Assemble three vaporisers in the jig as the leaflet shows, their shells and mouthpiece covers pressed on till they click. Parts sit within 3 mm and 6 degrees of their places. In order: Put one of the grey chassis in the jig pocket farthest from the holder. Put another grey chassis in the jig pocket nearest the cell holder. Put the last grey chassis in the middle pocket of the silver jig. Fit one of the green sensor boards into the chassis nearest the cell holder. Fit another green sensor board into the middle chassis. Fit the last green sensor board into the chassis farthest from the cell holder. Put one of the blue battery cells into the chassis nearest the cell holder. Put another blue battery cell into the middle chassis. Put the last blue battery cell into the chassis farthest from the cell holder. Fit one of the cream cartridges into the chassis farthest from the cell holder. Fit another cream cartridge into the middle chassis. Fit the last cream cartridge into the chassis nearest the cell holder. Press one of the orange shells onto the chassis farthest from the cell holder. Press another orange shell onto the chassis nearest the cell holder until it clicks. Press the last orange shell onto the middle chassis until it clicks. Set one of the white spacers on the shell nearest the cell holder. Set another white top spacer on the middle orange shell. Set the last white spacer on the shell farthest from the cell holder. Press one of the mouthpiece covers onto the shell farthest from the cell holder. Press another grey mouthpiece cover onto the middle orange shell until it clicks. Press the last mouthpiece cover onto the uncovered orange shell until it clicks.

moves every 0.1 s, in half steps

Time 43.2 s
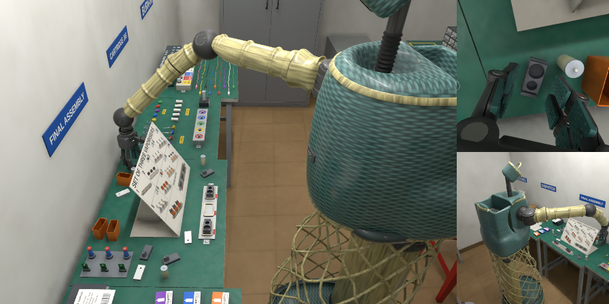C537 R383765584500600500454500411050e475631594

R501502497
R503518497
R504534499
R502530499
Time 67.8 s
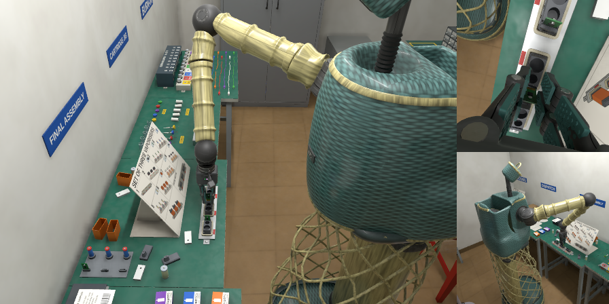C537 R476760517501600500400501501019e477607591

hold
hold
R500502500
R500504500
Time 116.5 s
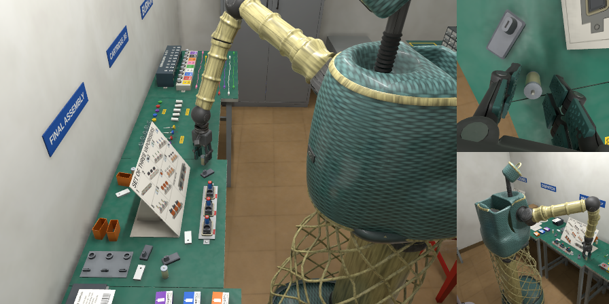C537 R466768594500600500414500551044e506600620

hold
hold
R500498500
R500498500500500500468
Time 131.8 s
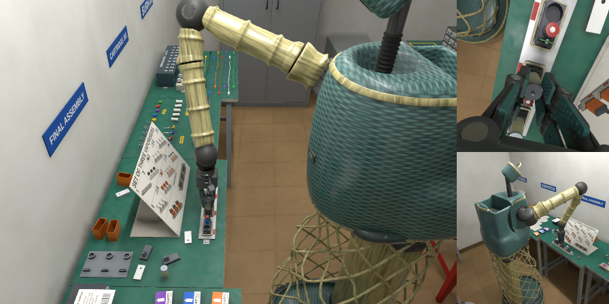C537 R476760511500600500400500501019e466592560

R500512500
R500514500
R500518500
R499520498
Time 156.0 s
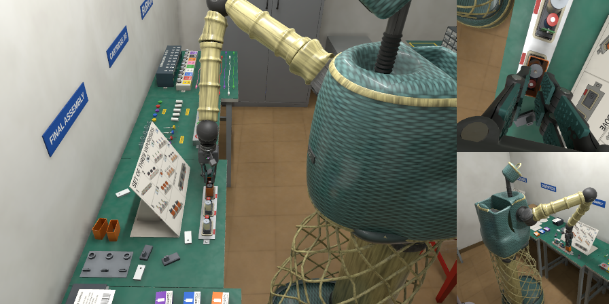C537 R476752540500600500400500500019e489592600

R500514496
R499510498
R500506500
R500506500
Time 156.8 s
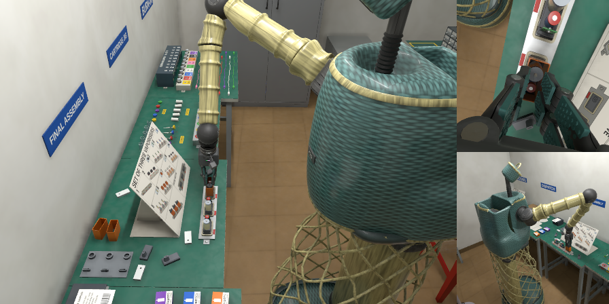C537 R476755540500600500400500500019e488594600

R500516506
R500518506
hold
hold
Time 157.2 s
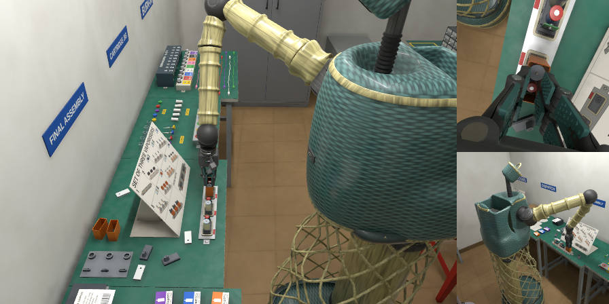C537 R476757541500600500400500501018e488596600

hold
hold
R501510502
R501514502
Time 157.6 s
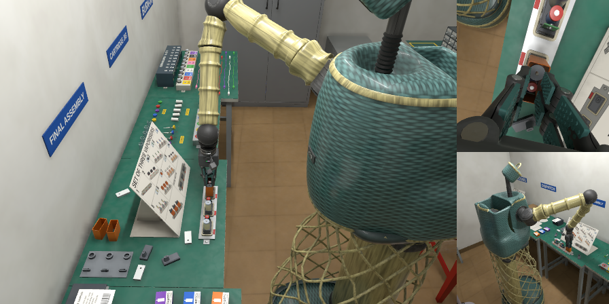C537 R476757541500600500400500500018e488596600

R501520502
R501524502
R501528502
R501530502
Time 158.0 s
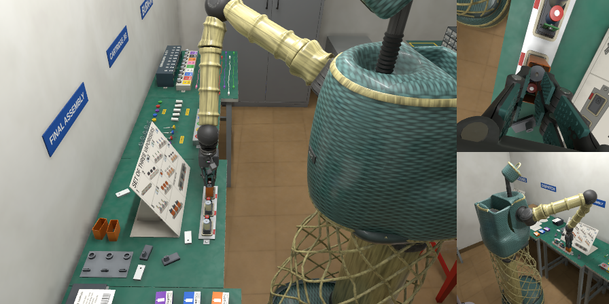C537 R476758541499600500400499500018e487597600

R501532504
hold
hold
R501516504
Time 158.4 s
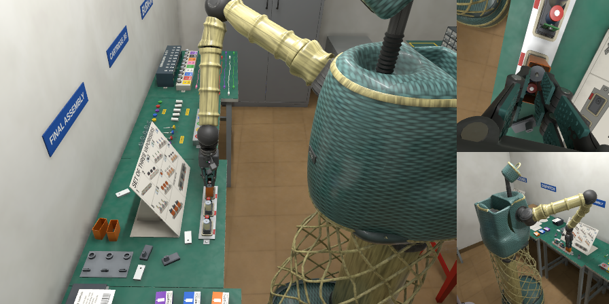C537 R476758541499600500400499500018e487597600

R500500500
R495488487
R489476468e490484480
R480466443e480478465
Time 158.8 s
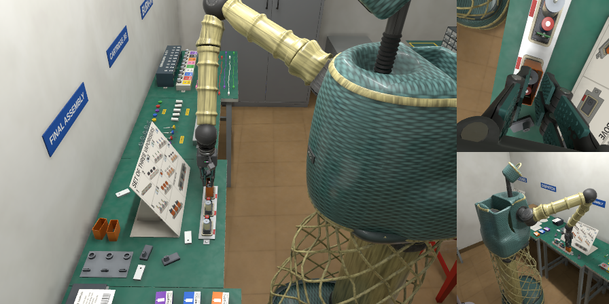C537 R474754536500600500400500501019e487594598

R473460427500500500520e471472447
R467460414e466470434
R462460408e466472430
R459462406e468476429
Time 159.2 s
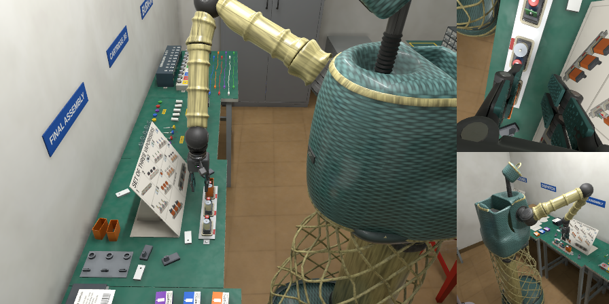C537 R466745518500600500400500501039e480588584

R460462408e470478430
R457464407e474482433
R454466409e476488439
R450468410e478492444
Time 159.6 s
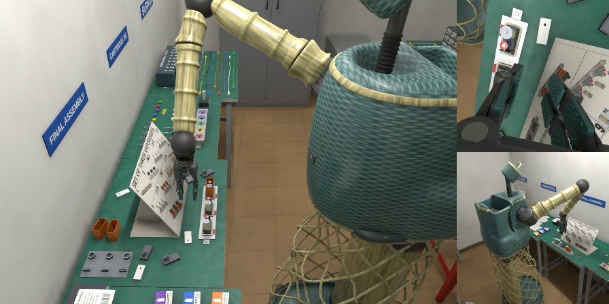C537 R456738498500600500400500501039e474584569

R448468411
R444470412
R441472414e480506450
R435476420e480518459
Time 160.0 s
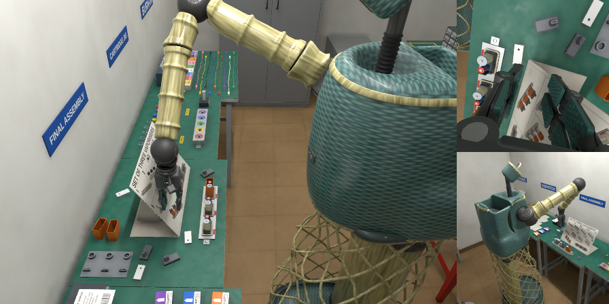C537 R445732481500600500400500501039e469584556

R427482428
R415488437
R408494446498498501500e477536464
R403502461e477546475
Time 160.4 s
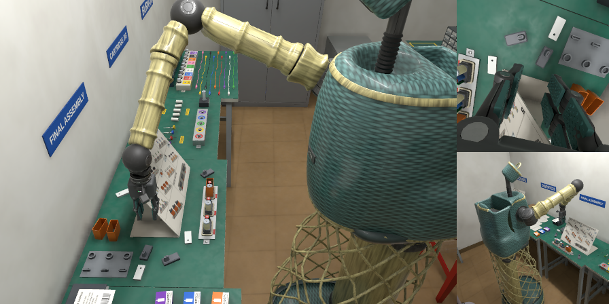C537 R425729466501600500400501500039e464590547

R400514479e477554479
R396524498e479556485
R397532512e481560490
R406542528e485560500
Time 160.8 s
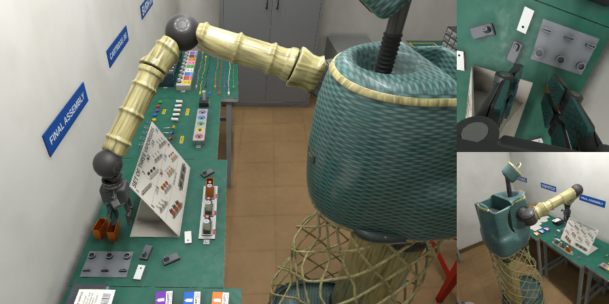C537 R402734466501600500400501500039e459602543

R415548540e486562503
R428554552e489562511
R443558557
R461556554
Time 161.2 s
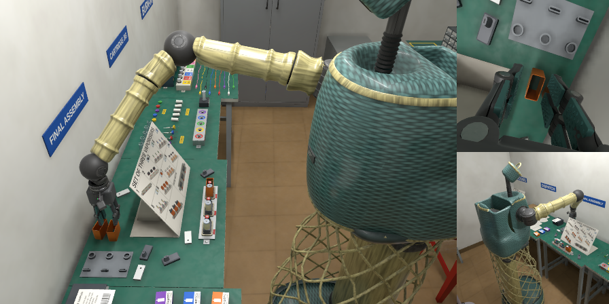C537 R388746476501600500400501500039e456616544

R478552547
R489548539
R496542529
R498534516
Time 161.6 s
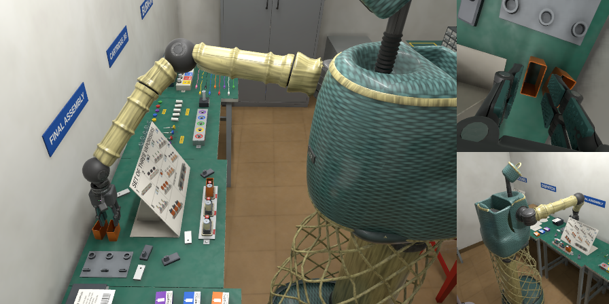C537 R386756484500600500400500500039e456623546

R500526506
R502514499e499516503
R502504499e500510504
Re501500502
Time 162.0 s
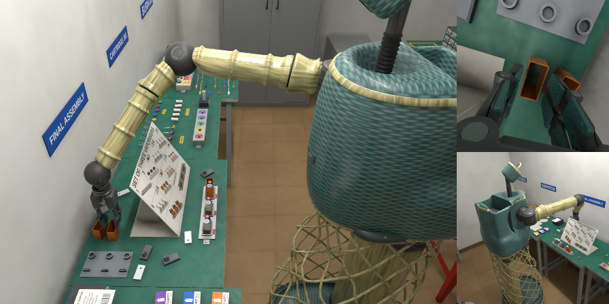C537 R386759484500600500400500500039e456627547

hold
R502504499
R502518499
R500532500
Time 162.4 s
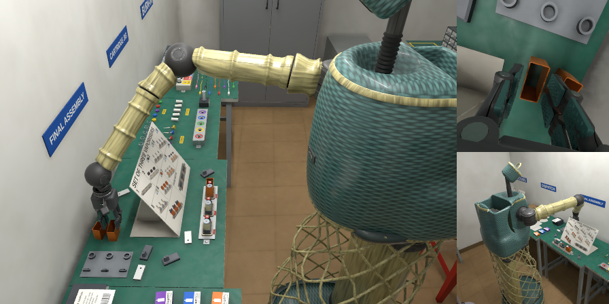C537 R386761484500600500400500500039e456627546

R500540500
R500540500
R502528499
R500512500
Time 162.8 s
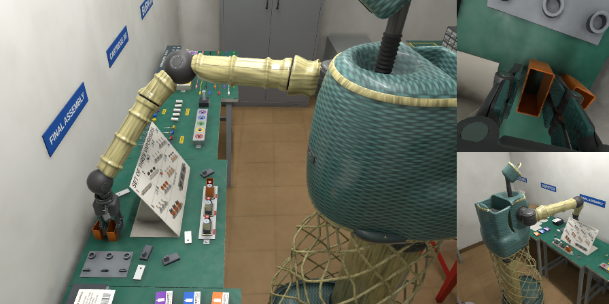C537 R386768484500600500400500500039e455633544

R500502500
hold
R500500500500500500479
hold
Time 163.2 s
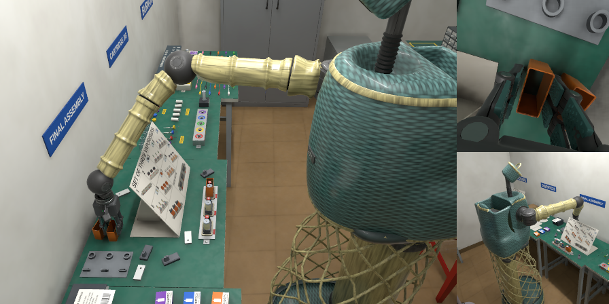C537 R386769484500600500400500500030e455633544

hold
hold
R501496497
R503478490
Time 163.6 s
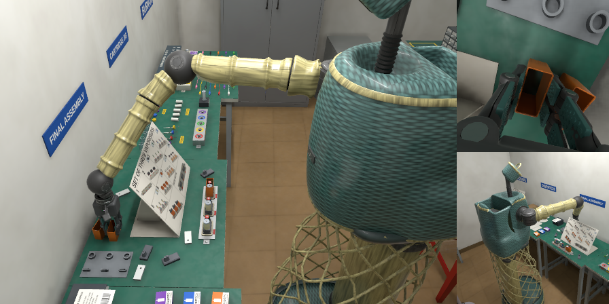C537 R386768484500600500400500500029e455633544

R506454483e501468502
R511434468e503456503
R521424455
R531418447
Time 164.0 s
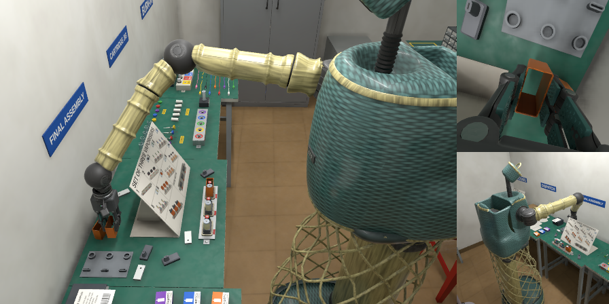C537 R389754476500600500400500500029e455623544

R543416445
R560422451e511428496
R572428459e514430503
R585438469e517430506
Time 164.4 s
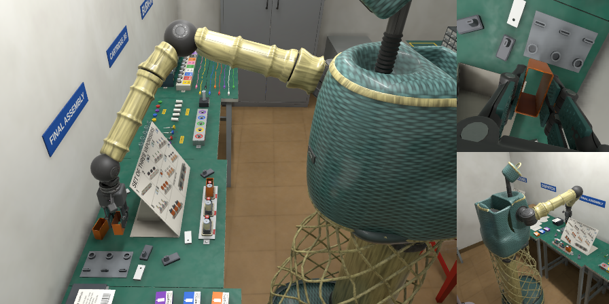C537 R401739467499600500400499500029e458607542

R595448480e519432510
R603464494e521438515
R606478508499502498500e522444517
R609494520e521456520
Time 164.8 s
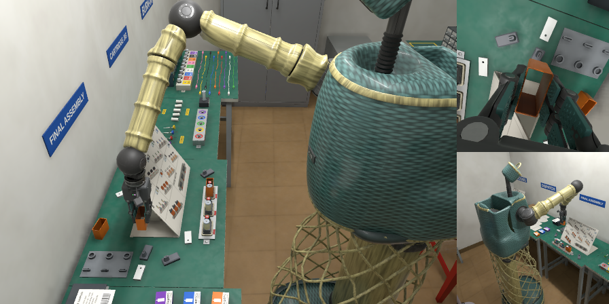C537 R425730465499600499400499501029e462592545

R607506531e519464521
R605516538501500497500e515470518
R603522544e513476516
R598526548e511482511
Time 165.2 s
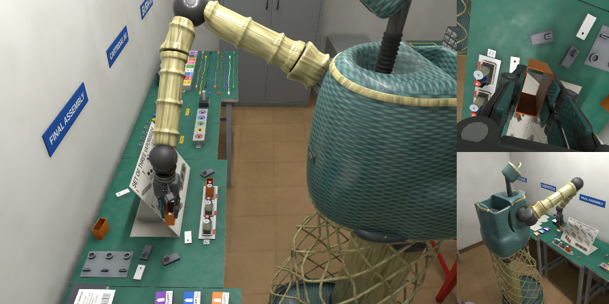C537 R448734474500600499400500501029e466585548

R594532549e508488510
R587534547e504496509
R580534546e500504511
R570532541e498512511
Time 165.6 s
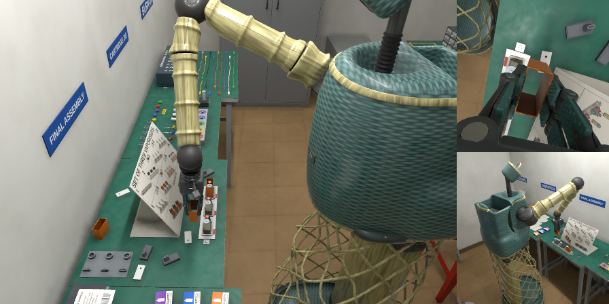C537 R466741484500600499400500501029e467583550

R559532535e495520515
R545532527
R531530520
R519526510
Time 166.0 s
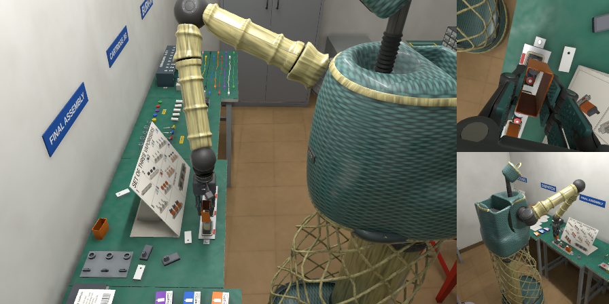C537 R475748489500600499400500501029e466588553

R506522504
R500514500
hold
hold
hold
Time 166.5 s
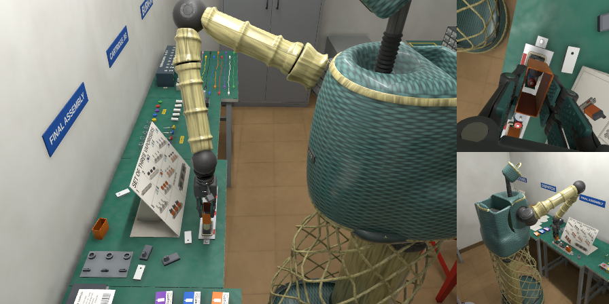C537 R476751490500600500400500501029e465591553

R499502503
R497508503
R496516501
R500522500
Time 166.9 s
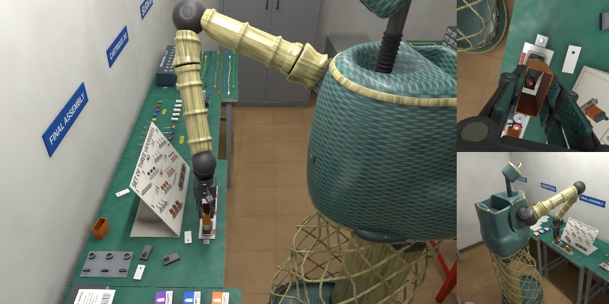C537 R475753490500600500400500501029e464593553

R500524500
R500524500
R499524498
R501522497
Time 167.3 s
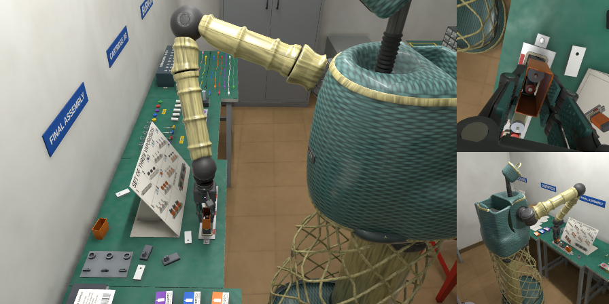C537 R475759490500600500400500501029e462598552

R502516499
R500512500
R500508500
R500506500
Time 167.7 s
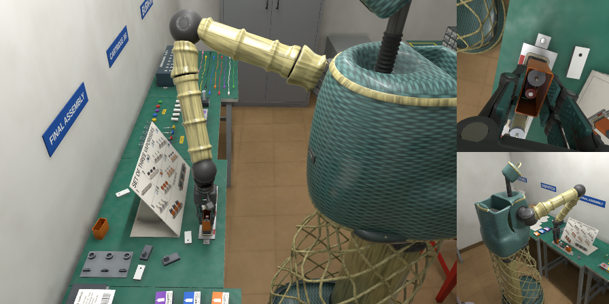C537 R475761490500600500400500501029e461601552

hold
hold
hold
R500506500
R500514500
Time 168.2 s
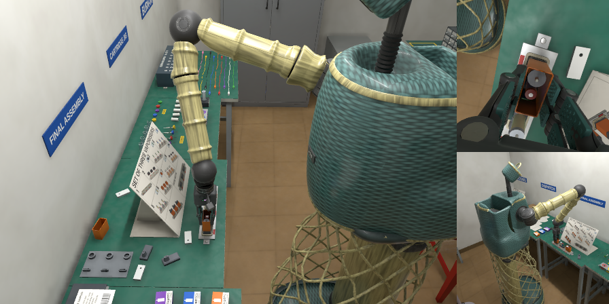C537 R475762490500600500400500501029e461602552

R499516498
R501514497
R502516499
R502522499
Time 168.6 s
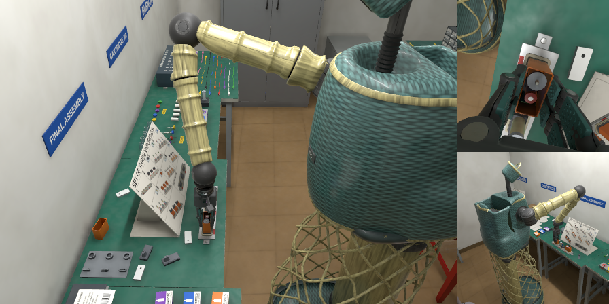C537 R475764490500600500400500501029e460604551

R500528500500500500500
R500532500
R500534500
hold
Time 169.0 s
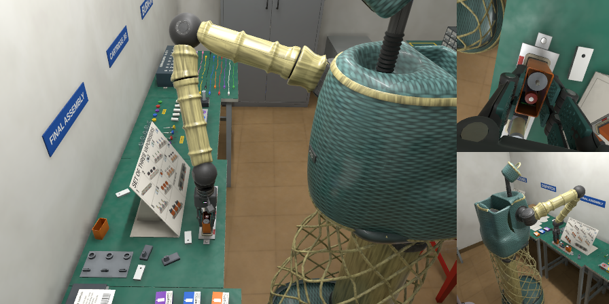C537 R475764490500600500400500501029e460604551

hold
R500518500e497522510
R500504500500500500513
R500500500
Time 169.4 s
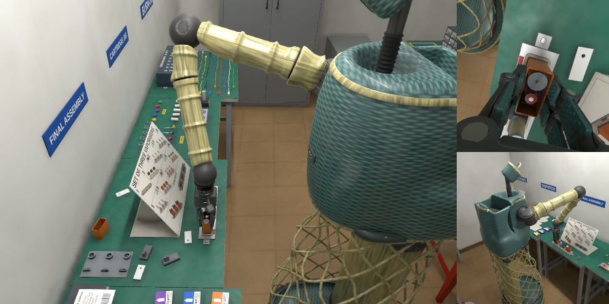C537 R475764490500600500400500501033e460605552

R502500499
hold
R502494499
R500476500
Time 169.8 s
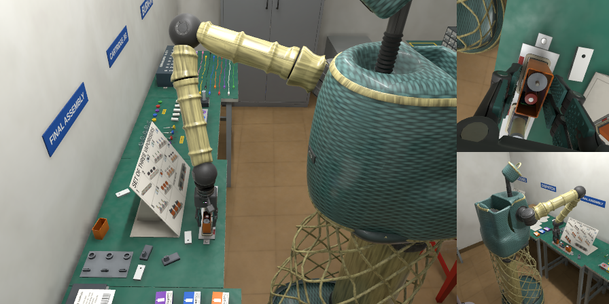C537 R475764490500600500400500501042e460604552

R495456498
R476442483500502500500
R457440467500504500500
R437442454500504500500e512446470
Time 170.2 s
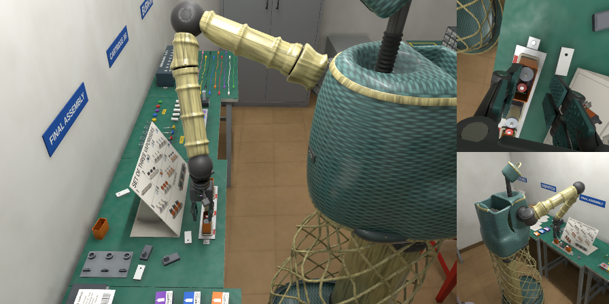C537 R470752487500600500400500502042e463592549

R424444448500504500500e510460477
R419446448500504500500e508474486
R416450451500504500500e504488494
R413454454500506500500e501498497
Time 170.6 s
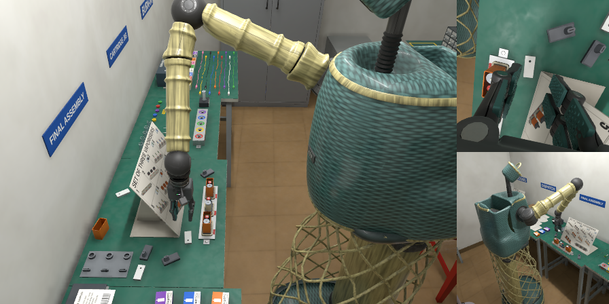C537 R455742477500600500400500505042e465586546

R409458458500506500500e497506499
R404464462500504500500e495512498
R400468468500504500500e492518497
R399478477498504501500e490524495
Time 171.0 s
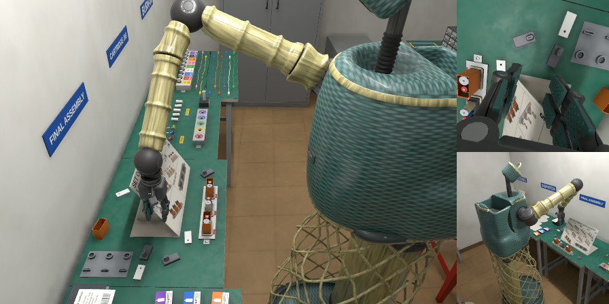C537 R432732468501600500400501509042e464589545

R396488487499506503500e486534497
R392498497501506502500e485540495
R391506508e483550494
R395518517499504503500e483552496
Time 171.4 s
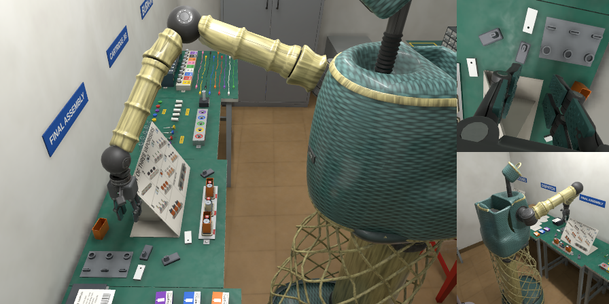C537 R408731467501600500401501513042e460598544

R398526525499506503500e483558496
R405538533501506502500
R411546541501504502500
R422552543499504503500
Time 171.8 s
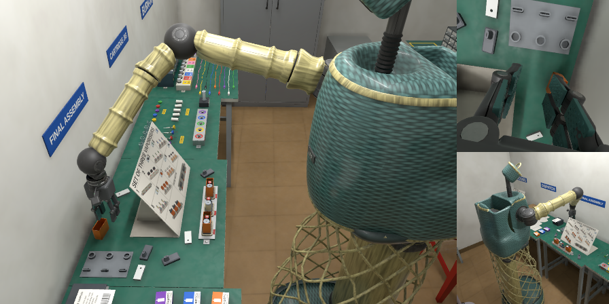C537 R390737473501600500401501516042e457612543

R434556545499504503500
R448556542501504502500e493560498
R459554538501504504500e494558502
R472550528e496548500
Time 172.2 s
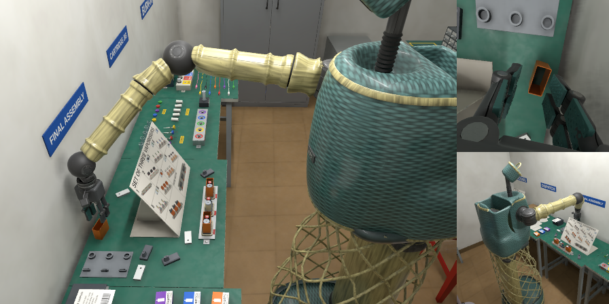C537 R376748482501600499402501519043e455625543

R483544522501502502500
R492534512
R498528505
R502516499
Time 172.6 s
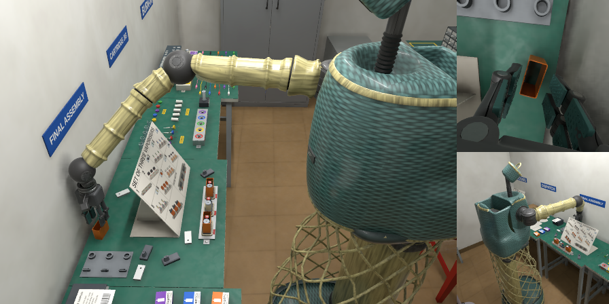C537 R373758486500600500402501520043e455632542

hold
hold
R500498500
R500502500
